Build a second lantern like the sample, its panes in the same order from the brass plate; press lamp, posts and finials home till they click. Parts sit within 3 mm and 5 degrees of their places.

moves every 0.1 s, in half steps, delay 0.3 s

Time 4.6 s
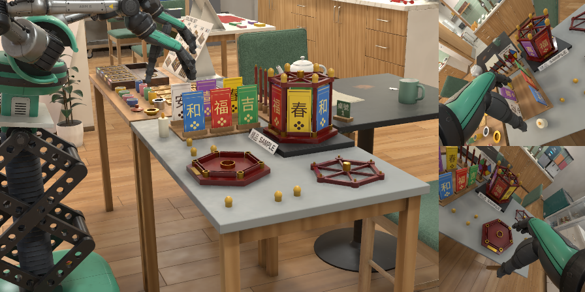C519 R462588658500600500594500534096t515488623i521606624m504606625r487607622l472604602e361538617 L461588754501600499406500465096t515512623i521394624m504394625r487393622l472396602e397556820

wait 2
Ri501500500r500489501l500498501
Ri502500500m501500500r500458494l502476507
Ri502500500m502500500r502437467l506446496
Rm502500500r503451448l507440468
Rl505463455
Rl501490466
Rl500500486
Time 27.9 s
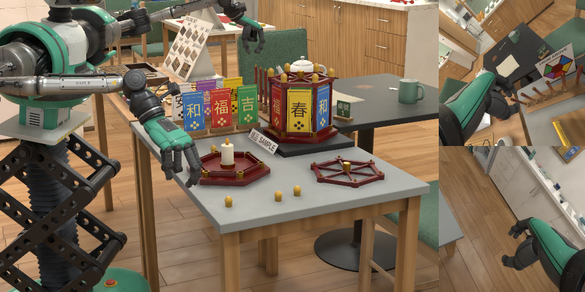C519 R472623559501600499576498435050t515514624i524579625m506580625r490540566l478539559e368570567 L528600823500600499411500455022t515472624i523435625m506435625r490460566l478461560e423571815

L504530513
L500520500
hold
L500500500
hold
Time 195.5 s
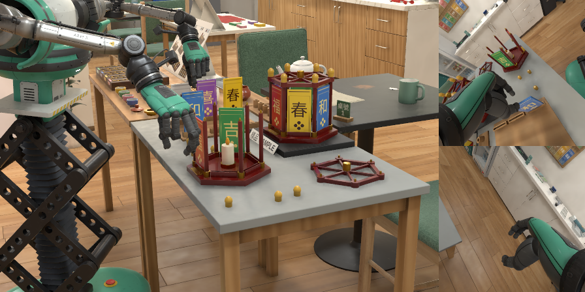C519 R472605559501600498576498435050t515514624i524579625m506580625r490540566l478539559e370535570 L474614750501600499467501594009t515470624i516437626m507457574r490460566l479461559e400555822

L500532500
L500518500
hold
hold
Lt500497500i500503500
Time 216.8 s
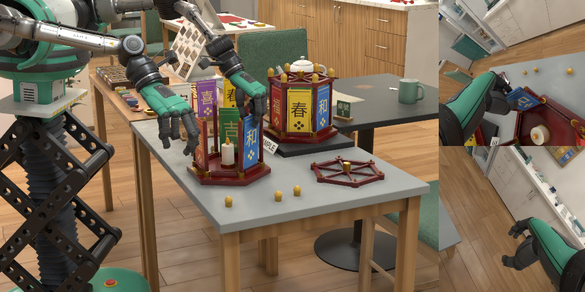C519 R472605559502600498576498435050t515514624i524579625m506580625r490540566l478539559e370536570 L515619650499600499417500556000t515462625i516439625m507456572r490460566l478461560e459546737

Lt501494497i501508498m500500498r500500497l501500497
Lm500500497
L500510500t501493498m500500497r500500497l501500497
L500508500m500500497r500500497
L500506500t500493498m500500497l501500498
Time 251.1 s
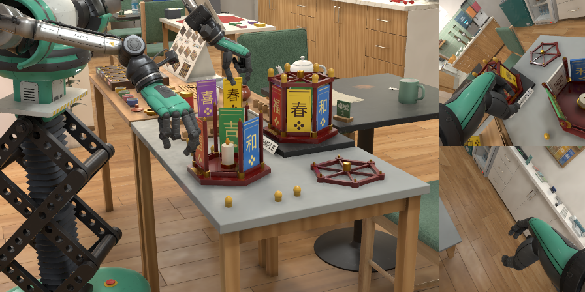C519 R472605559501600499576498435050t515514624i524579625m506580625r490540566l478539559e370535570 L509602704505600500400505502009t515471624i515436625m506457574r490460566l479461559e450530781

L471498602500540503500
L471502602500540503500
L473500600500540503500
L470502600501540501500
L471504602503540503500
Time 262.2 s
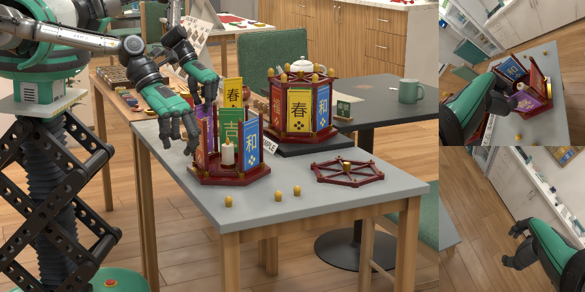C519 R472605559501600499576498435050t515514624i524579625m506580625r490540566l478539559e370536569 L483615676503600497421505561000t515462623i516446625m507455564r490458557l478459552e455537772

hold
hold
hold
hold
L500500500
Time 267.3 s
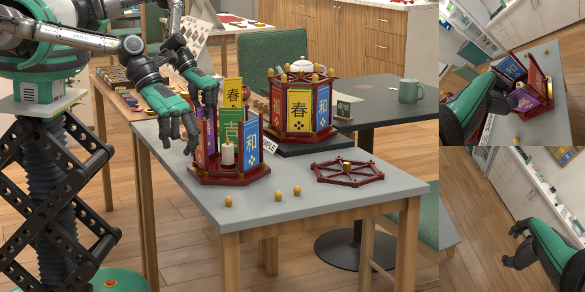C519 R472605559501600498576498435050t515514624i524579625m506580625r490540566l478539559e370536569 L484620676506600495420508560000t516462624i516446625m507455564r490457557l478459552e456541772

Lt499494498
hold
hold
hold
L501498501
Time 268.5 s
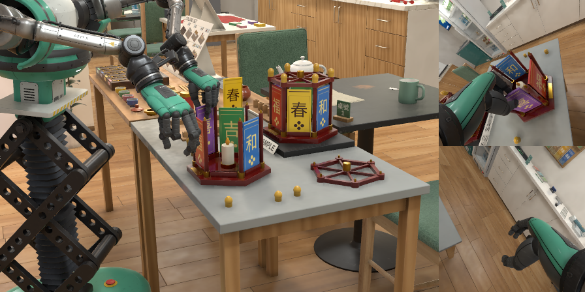C519 R472605559501600499576498435050t515514624i524579625m506580625r490540566l478539559e370536570 L484620676506600495420508560000t516462624i516447625m507455564r490457557l478459552e456540772

hold
L500496500
hold
L500498500
L500504500
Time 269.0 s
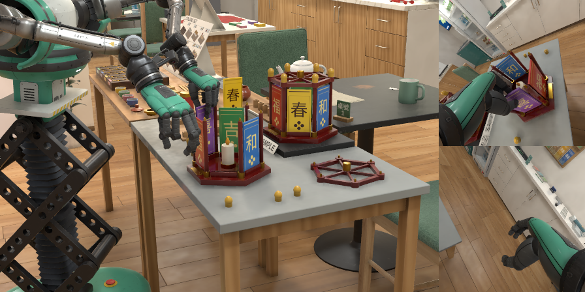C519 R472605559501600499576498435050t515514624i524579625m506580625r490540566l478539559e370536570 L484620676506600495421508560000t516462624i516447625m507455564r490457557l478459552e456540772

L500508500
L499510501
L499512501
L499514501
L499516501
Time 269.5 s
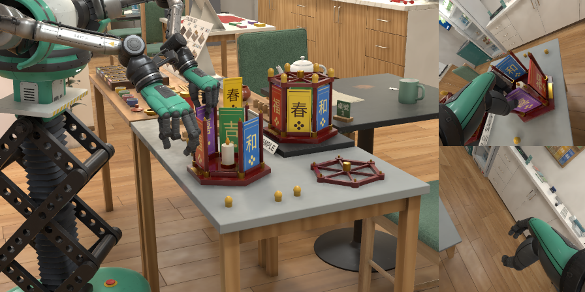C519 R472605559501600499576498435050t515514624i524579625m506580625r490540566l478539559e370536570 L484620676506600495421508560000t516462624i516447625m507455564r490457557l478459552e456541772

L499516501
hold
L500516500
L499516501
hold
hold
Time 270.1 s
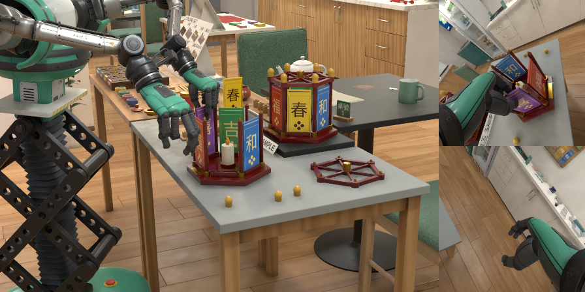C519 R472605559502600498576498435050t515514624i524579625m506580625r490540566l478539559e370536570 L484621676507600495421509560000t516463624i517447625m507455562r490457557l478459552e456542772

L499508501
L499504501
L500502500
hold
hold
hold
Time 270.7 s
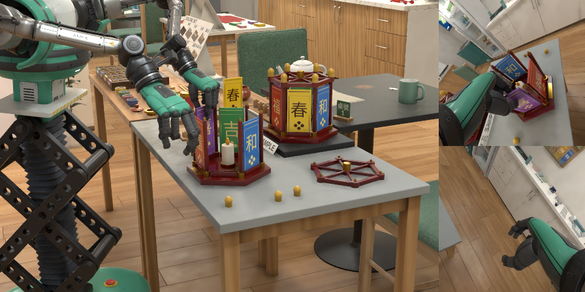C519 R472605559501600498576498435050t515514624i524579625m506580625r490540566l478539559e370536570 L484621676507600495421508560000t516463624i517447625m507455562r490457557l478459552e456541772

hold
L499502501
L499500501t500494498i501504498
Lt500498499i500501499
Lt500501500i500499500m500500499
Lt500502500i500499500m500500499
Lt500502500i500498500m500500499
Lt500502500i500498500m500500501
Lt500503500i499497500m500500501
Lt500501500
hold
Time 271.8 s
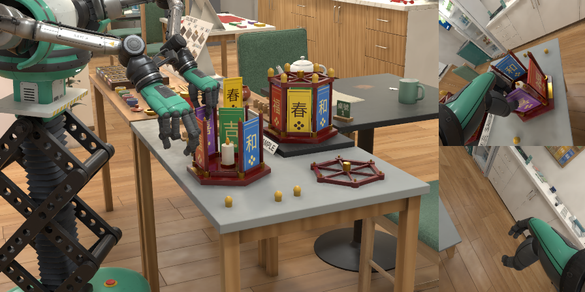C519 R472605559501600499576498435050t515514624i524579625m506580625r490540566l478539559e370536570 L484621676507600495421508560000t515465624i517445625m507455562r490457557l478459552e456541772

hold
L500498500
L499494501
L499488501
L499482501i500497500m500501505r500500503l500500502
L497478500m500500504r500500504l500501503e496482504
Lm500503505r500502505e497482500
Lm500501505r500500503l501503504
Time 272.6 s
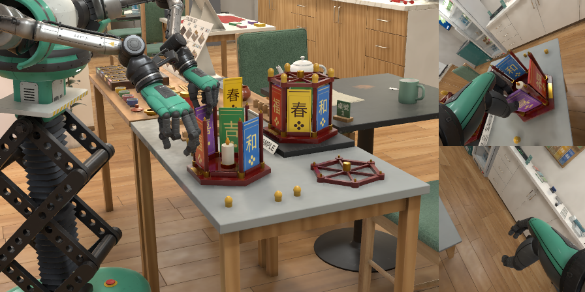C519 R472605559501600499576498435050t515514624i524579625m506580625r490540566l478539559e370536570 L484620677506600495420508560003t515467624i516443625m507455563r490457557l478459552e456541773

L500502500m500500505r500500502l501502503
Lr500500502l501501503
Lm499500502
Lm499500502r500500502l500500502
Lr500501501
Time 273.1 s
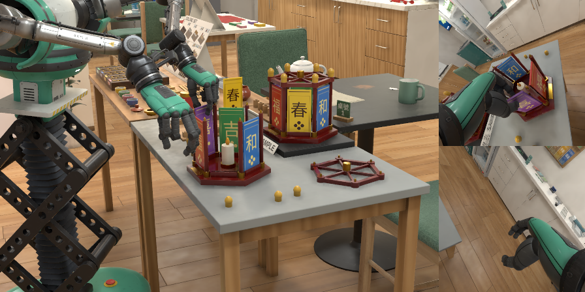C519 R472605559501600498576498435050t515514624i524579625m506580625r490540566l478539559e370535570 L484617676506600495421508560004t515467624i516440625m507457571r490458563l479461557e455538773

Lt500496500i500503500r500501502
Lr500501501
Lt500496500
Lt499496500i500503500
Lt499496500
Lt500496500i500503500
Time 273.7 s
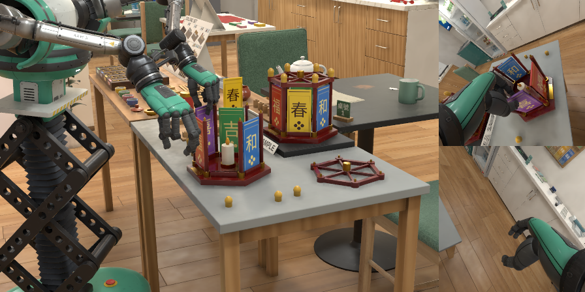C519 R472605559501600499576498435050t515514624i524579625m506580625r490540566l478539559e370535570 L484617676506600495421508560000t516464624i516442625m506457574r490459566l479462559e455538773

Lt500498499i500501499
Lt501495498i501506498m500500498r500500498l500499498
Lt501493497i501507497m501500497r500500497l501500497
Li501507498r500500497l501499497
L500498500m500500497r500500497l501499497
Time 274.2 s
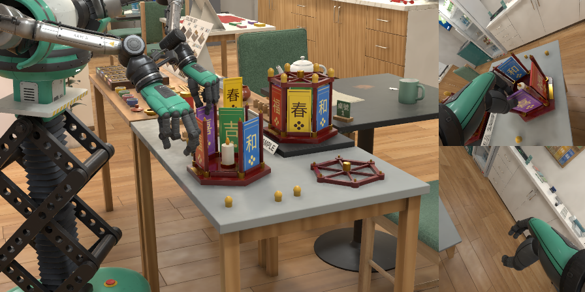C519 R472605559501600499576498435050t515514624i524579625m506580625r490540566l478539559e370535570 L484617676506600495421508560000t515461625i516443625m506457574r490459566l479462559e455538773

L500494500m500500497r500500497
L500492500m500500497r500500497l500500498
L499492501m500500497r500500497l500500498
L499494501
Lm500500497r500499498l500499498
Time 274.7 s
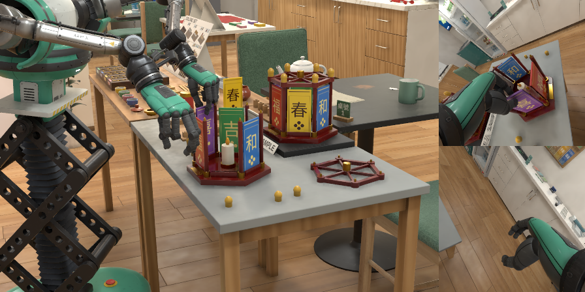C519 R472605559501600498576498435050t515514624i524579625m506580625r490540566l478539559e370535570 L484617676506600495421508560000t515460624i516445625m506456570r490459561l479460555e455538773

hold
hold
Lm500499498r499499499l500499499
hold
hold
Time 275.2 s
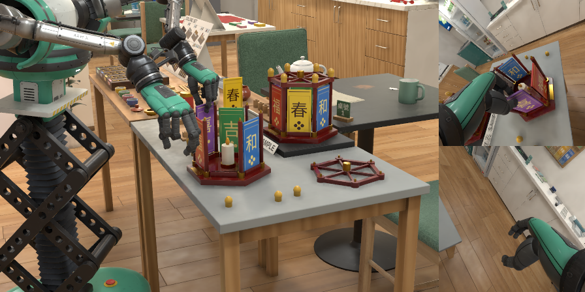C519 R472605559501600498576498435050t515514624i524579625m506580625r490540566l478539559e370535570 L484615677507600495421508560000t515460624i516445625m507456566r490459558l479459552e455537773

hold
L500500500500498500500
L500502500
L500504500500498500500
L500506500
L500508500
L500510500
L500512500
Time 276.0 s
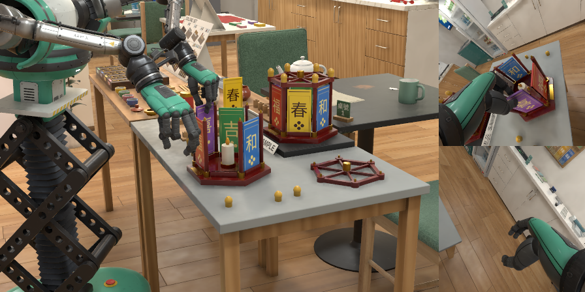C519 R472605559501600499576498435050t515514624i524579625m506580625r490540566l478539559e370535570 L484616677506600495420508559000t515460624i516445625m507455564r490458557l478458551e455538773

L499512501
L499510501
L500506500
L500502500
hold
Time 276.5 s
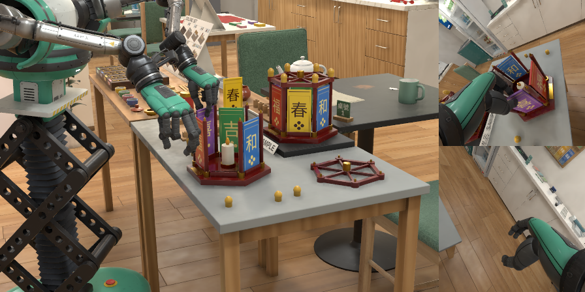C519 R472605559501600498576498435050t515514624i524579625m506580625r490540566l478539559e370535570 L484619677506600495420508559000t515460624i516445625m507455564r490458557l478458551e456540772

hold
hold
L499504501500496500500
L499506501500492500500
L497508500
hold
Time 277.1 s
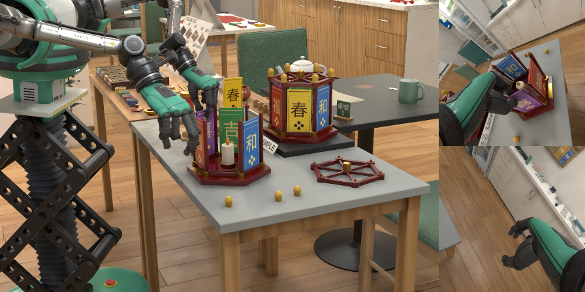C519 R472605559501600499576498435050t515514624i524579625m506580625r490540566l478539559e370535570 L484620677507600495420508559000t515460624i516445625m507455564r490458557l478458551e456540772

L499504501
Lt501495499i501505499
Lt500498500i500502500
Lt500501500i500499500
Lt500501500
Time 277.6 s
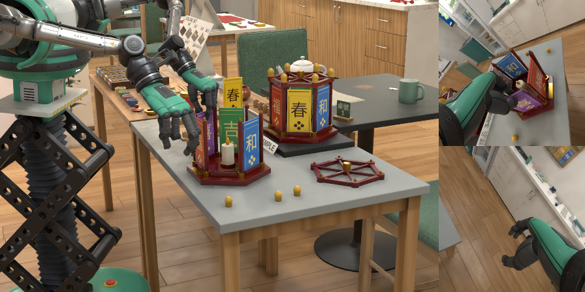C519 R472605559501600499576498435050t515514624i524579625m506580625r490540566l478539559e370535570 L484621677507600496418508556000t515460624i516445625m507455564r490458557l478458551e456541772

Lt500502499i500498499
Lt500503500i499497500
hold
Lt500503500i500499500m500500502r500500502l500501501
Lt500502500i500499500m500502504l500502504
Lt500502500m500501503r500502506l500501503
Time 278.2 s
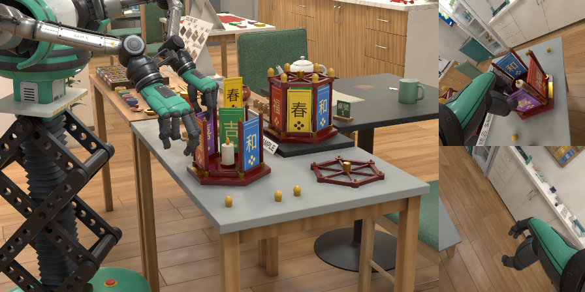C519 R472605559501600499576498435050t515514624i524579625m506580625r490540566l478539559e370535570 L484621677507600496418508556000t515464624i516442625m507455564r490458557l478458551e456542772

Lm500502505r500501504l501501505
Li500499500m500502504r500500504
Lm500501504r500500502l501501504
Lr500500502l500500502
Lm500499502r500500502l500500502
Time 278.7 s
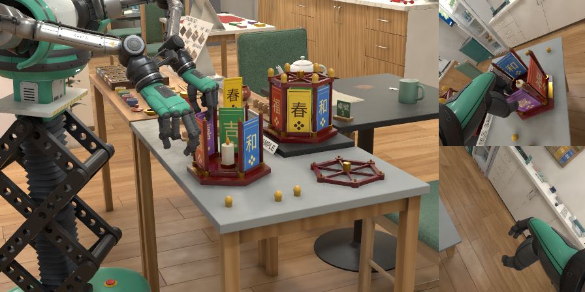C519 R472605559501600499576498435050t515514624i524579625m506580625r490540566l478539559e370535570 L484621677507600496418508556003t515466624i516440625m507457569r490459562l478460556e456542772

Lr500500502
Lm500499502r500501501
hold
L501490499t500504500i499496500
L501472499
L500452500
L500440503m499500500e490464510
Re500502500 L503440514500502500500e483462523
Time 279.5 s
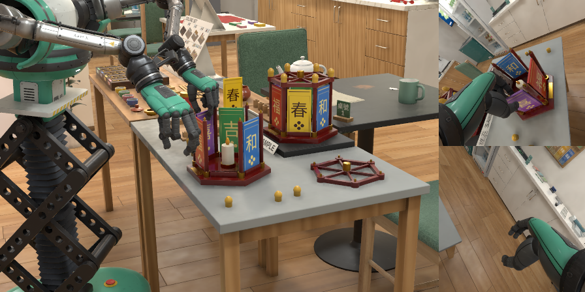C519 R472605559501600498576498435050t515514624i524579625m506580625r490540566l478539559e370535570 L484620677507600496418508556006t515468624i515438625m507457574r490460566l478461560e456541772

L507448535500506500500e474470545
L511464565501508501500e464484566
L518468589501512501500e450490586
L519478605501516501500e439504597
L519482610501516501500e432512596
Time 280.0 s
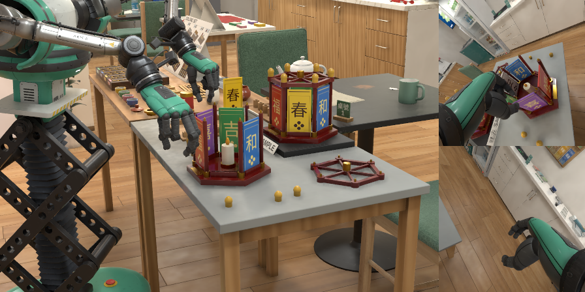C519 R472605559501600499576498435050t515514624i524579625m506580625r490540566l478539559e370536570 L484608680507600496419508558009t515470624i515436625m506457574r490460566l478461560e453534777

L519486610501516501500e427528592
L519488610503516503500e429538579
L521494612503518503500
L522494613504518501500
L522496613503518500500
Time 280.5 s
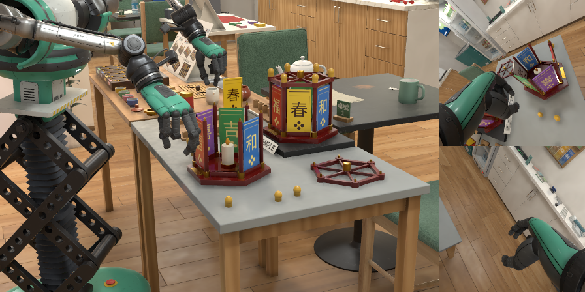C519 R472605559501600499576498435050t515514624i524579625m506580625r490540566l478539559e370535570 L489602705506600496426507567009t515470624i515436625m506457574r490460566l478461560e438536800

L522496613501518501500
L519500613503518503500
L519502613503516503500
L521504612503516503500
L522504613503518500500
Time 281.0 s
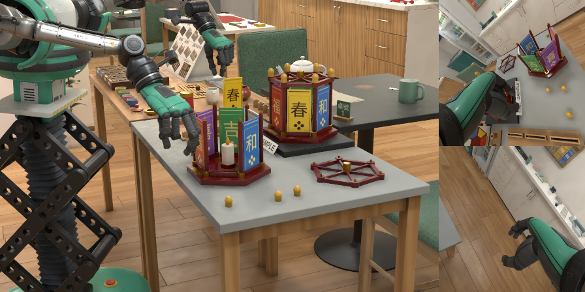C519 R472605559501600499576498435050t515514624i524579625m506580625r490540566l478539559e370536569 L495601736504600496438506578009t515470624i515436625m506457574r490460566l478461560e421546814

L522506613503518500500
L522506613501518501500
L521510612503516503500
L521512612503516503500
L519518610504516501500e524490493
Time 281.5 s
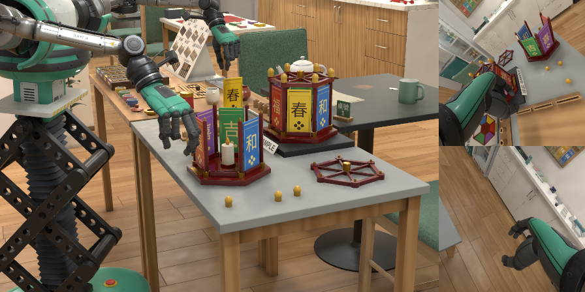C519 R472605559501600499576498435050t515514624i524579625m506580625r490540566l478539559e370536570 L500602761503600497449504586009t515470624i515436625m506457574r490460566l478461560e412551818

L521520609501516501500e533488487
L519524596503516500500e538488485
L514532579501512501500e538498482
L510532552503508500500e531502486
L504532527e520508492
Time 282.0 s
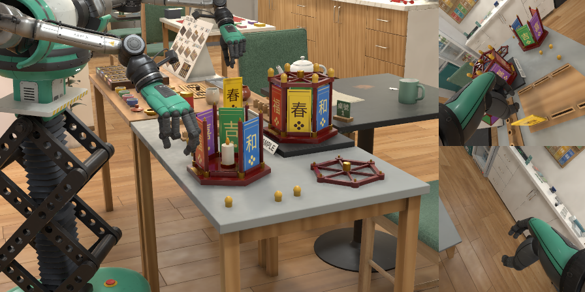C519 R472605559502600498576498435050t515514624i524579625m506580625r490540566l478539559e370535570 L506606792501600498462502592009t515470624i515436625m506457574r490460566l478461560e416550817

L503522509
hold
L500502500500500500500
hold
hold
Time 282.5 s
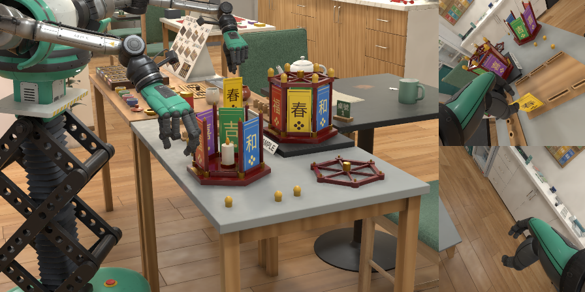C519 R472605559501600498576498435050t515514624i524579625m506580625r490540566l478539559e370536570 L508613801501600499467501594009t515470624i515436625m506457574r490460566l478461560e422550814

hold
L500512497
L499526496
L499540496
L500542497
L500536500501500499500
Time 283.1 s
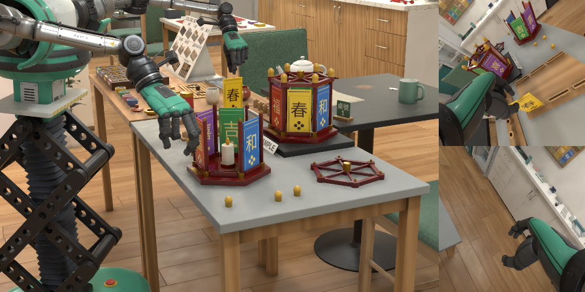C519 R472605559501600498576498435050t515514624i524579625m506580625r490540566l478539559e370536570 L508614801501600499467501594009t515470624i515436625m506457574r490460566l478461560e423550814

L500526500
L499512499
L499504499
hold
Lt500498500i500502500
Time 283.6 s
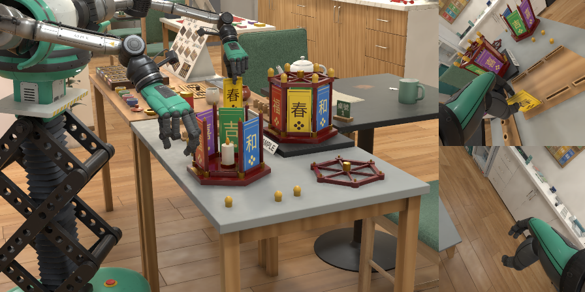C519 R472605559501600498576498435050t515514624i524579625m506580625r490540566l478539559e370536570 L508623800501600500467501594009t515470624i515436625m506457574r490460566l478461560e424553813

Lt500496500i500504500
hold
Lt500496500i500504500
Lt500497500i500504500
Lt500497500i500504500
Lt500497500i500505500
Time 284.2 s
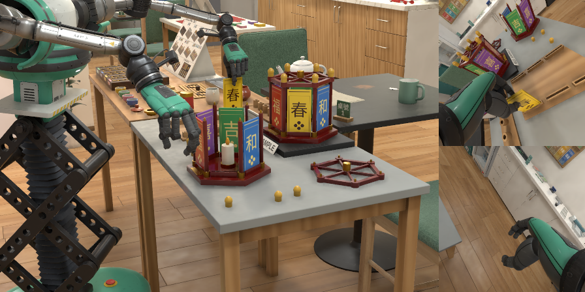C519 R472605559501600498576498435050t515514624i524579625m506580625r490540566l478539559e370536570 L508624800501600500467501594005t515468624i515438625m506457574r490460566l478461560e424553813

Lt500497500i501505500
Lt500496500i501505500
Lt500499499i500502499
Lt501495498i501506497m500500499r500500499l500500499
Lt501493498i501508497m501500497r500500497l501500497
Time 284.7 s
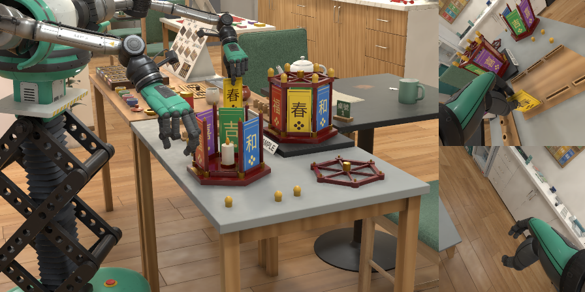C519 R472605559501600498576498435050t515514624i524579625m506580625r490540566l478539559e370536570 L508624800501600500467501594000t515463624i516444626m506457574r490460566l478461560e424553813

Lt501493498i501507498
Lm500500497r500500497l501499497
Lt500493498m500500497r500500497
Lm500500497l500500498
Lm500500497r500500497l500500498
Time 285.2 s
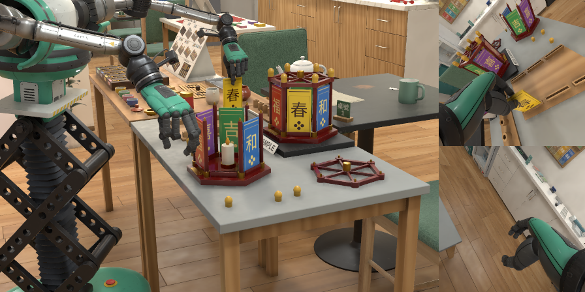C519 R472605559501600498576498435050t515514624i524579625m506580625r490540566l478539559e370536570 L508624800501600500467501594000t515462624i516446625m506457572r490460564l479461558e424553813

hold
L500490500t501493498m500500497r500499497l500499498
L500474500
L500456500
L499444499m500499498r500499499l500499499
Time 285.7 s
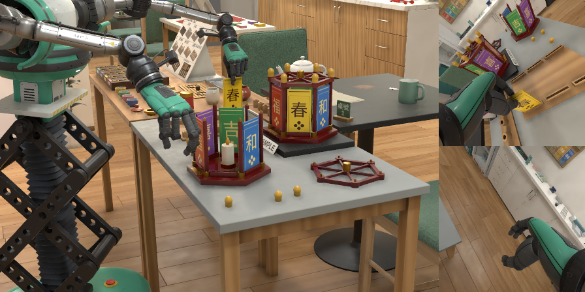C519 R472605559501600498576498435050t515514624i524579625m506580625r490540566l478539559e370536570 L508624800501600500467501594000t515462624i516446626m506457567r490460559l479460554e424553813

L500442489
L497444469499502501500
L497448443499506501500r500498499
L496448419500508500500
L495450404500510500500
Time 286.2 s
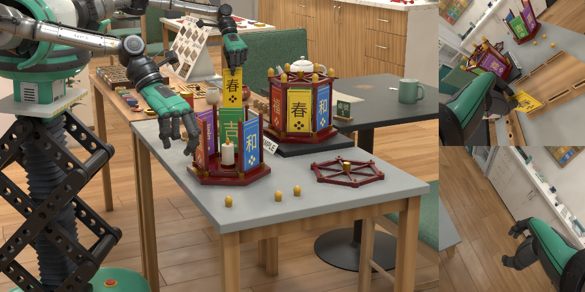C519 R472605559501600498576498435050t515514624i524579625m506580625r490540566l478539559e370536570 L508613800502600500467501594000t515462624i516446626m506456564r490459557l478459552e422551814

L493450397500510500500
L493452394499510501500
L494454391499510501500e520480489
Re500500500 L494458391499510501500e524476485
L494460391500510500500e527474482
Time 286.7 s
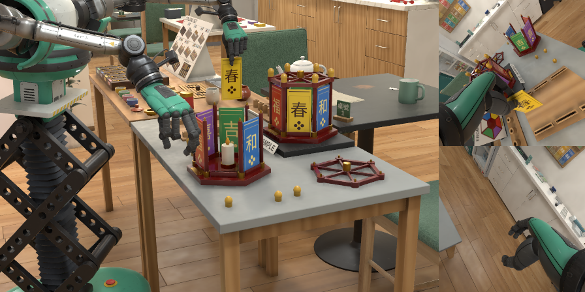C519 R472605559501600498576498435050t515514624i524579625m506580625r490540566l478539559e370536570 L506601780501600499473501596000t515462624i516446626m506456564r490457556l478458552e421549815

L494464391500510500500e531480478
L494460388499510499500e535476473
L492464390497510500500e537474469
L492462390499510501500
L494466391500510500500
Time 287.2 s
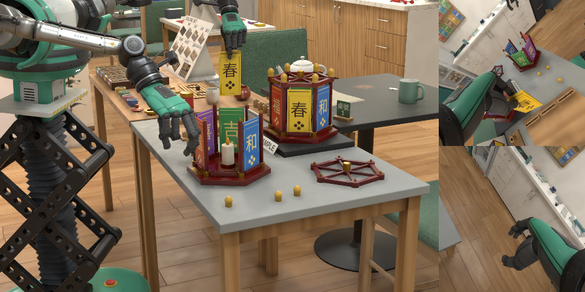C519 R472605559501600498576498435050t515514624i524579625m506580625r490540566l478539559e370535570 L504590753501600500482500598000t515462624i516446626m506456564r490457556l478458552e427543810

L494466388500510500500
L494468388499510499500
L494468388499510499500e541468442
L494470388499510499500
L494472388500510500500
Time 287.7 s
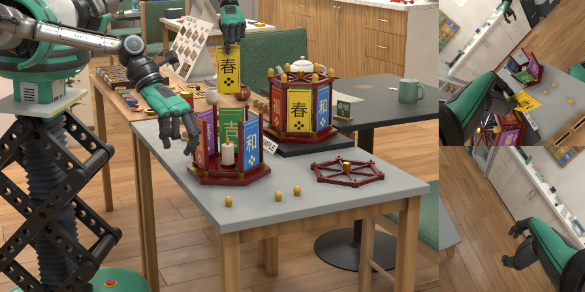C519 R472605559501600498576498435050t515514624i524579625m506580625r490540566l478539559e370536570 L502582725500600500491500600000t515462624i516446626m506456564r490457556l478458552e438537800

L492472387499508501500
L492474387497510500500e537476418
L492474387499510499500
L495478387500510497500
L494482385499510499500
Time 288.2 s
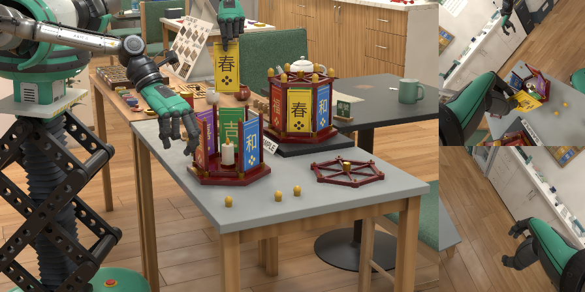C519 R472605559501600498576498435050t515514624i524579625m506580625r490540566l478539559e370536569 L501575700500600500499500600000t515462624i516446626m506456564r490457556l478458552e448531783

L494484385499510499500e520496401
L492486387499510499500e513492394
L492492387499510499500
L493504397499508499500
L493514414499508499500
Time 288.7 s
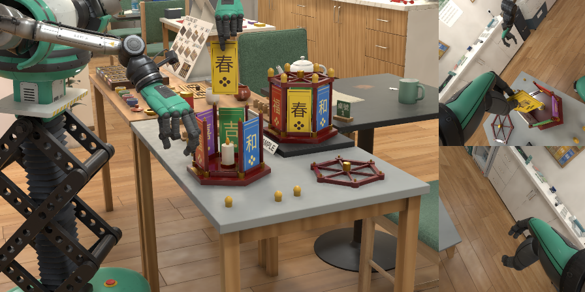C519 R472605559501600498576498435050t515514624i524579625m506580625r490540566l478539559e370536570 L498569668500600499508501600000t515462624i516446626m506456564r490457556l478458552e455528760

L497522441
L499524467
L500520489500500500500
L500510497
L500502500
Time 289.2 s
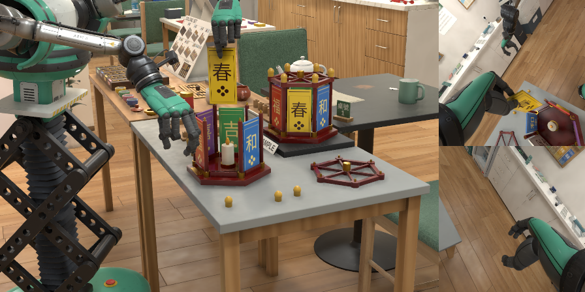C519 R472605559501600498576498435050t515514624i524579625m506580625r490540566l478539559e370536570 L497571644500600499516501599000t515462624i516446626m506456564r490457556l478458552e456531736

L500500500499500499500
hold
hold
L499498501
hold
